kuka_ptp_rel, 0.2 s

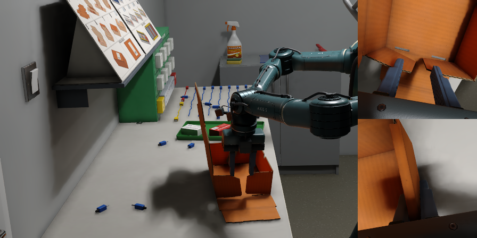R joints 89 25 -102 97 66 -70 69, 521 -62 35, 37 4 -93, 17 -99 3, 9. L joints 92 46 -96 101 92 -78 -25, 480 174 84, 6 -13 -99, -98 -18 -4, 43. Torso joints 379. Base. Camera 454 1658 667, 12 -95 -28, -99 -11 -6

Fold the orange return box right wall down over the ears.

R: PTP_REL {A1 -0.67, A2 0.03, A3 -0.65, A4 0.43, A5 -3.08, A6 0.75, A7 2.10}
R: GRIP(0.0)
L: PTP_REL {A1 -0.01, A2 -0.02, A3 0.00, A4 -0.05, A5 0.01, A6 0.00, A7 -0.03}
L: GRIP(44.9)
